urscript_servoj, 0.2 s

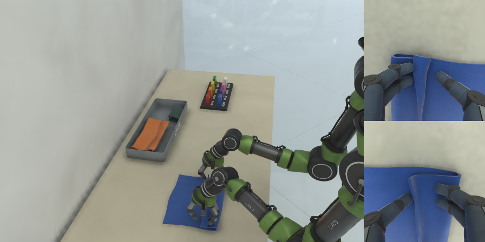R joints -2 7 93 12 -61 162, 583 -183 36, 3 1 -100, -95 -31 -3, 35, tips 0 -27 145, 12 25 147, -12 26 146. L joints -28 9 91 -28 -69 -136, 543 29 36, 2 0 -100, 97 23 2, 35, tips 0 27 146, 12 -26 147, -12 -26 146. Torso joints 658. Base. Camera 219 858 1080, 36 -75 -55, -91 -41 -4
servoj([-0.0316, 0.1283, 1.6251, 0.2162, -1.0570, 2.8208]) # right
rq_move(184) # right
set_thumb([0.000, -0.027, 0.145]) # right
set_index([0.012, 0.025, 0.147]) # right
set_middle([-0.012, 0.026, 0.146]) # right
servoj([-0.4932, 0.1591, 1.5875, -0.4864, -1.2049, -2.3686]) # left
rq_move(184) # left
set_thumb([0.000, 0.027, 0.146]) # left
set_index([0.012, -0.026, 0.147]) # left
set_middle([-0.012, -0.026, 0.146]) # left
set_torso([0.658])
set_base([0.000, 0.000, 0.0000])

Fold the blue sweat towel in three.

servoj([-0.0420, 0.2089, 1.5254, 0.2053, -1.0230, 2.8346]) # right
set_thumb([0.000, -0.027, 0.146]) # right
set_middle([-0.012, 0.026, 0.147]) # right
servoj([-0.4529, 0.2248, 1.5057, -0.4739, -1.1623, -2.3944]) # left
rq_move(183) # left
set_middle([-0.012, -0.027, 0.146]) # left
